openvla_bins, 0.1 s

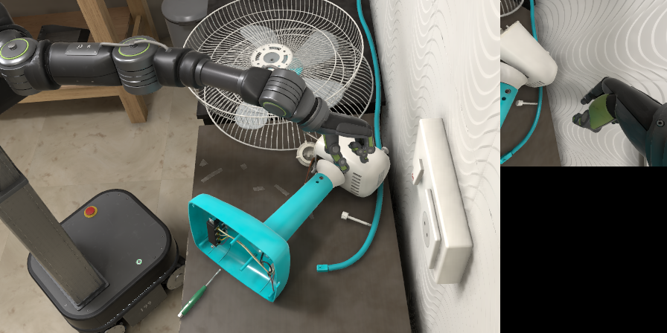R 201 -11 1100, 28 88 38, 92 -36 17, 16, tips 16 28 113, 18 70 113, 6 50 71, -12 46 63, -26 44 58. Camera 1102, -13 -60 -79

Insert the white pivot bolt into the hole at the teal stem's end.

128 130 131 128 128 128 49 128 128 128 128 128 128 128 128 128 128 128 128 128 128 128
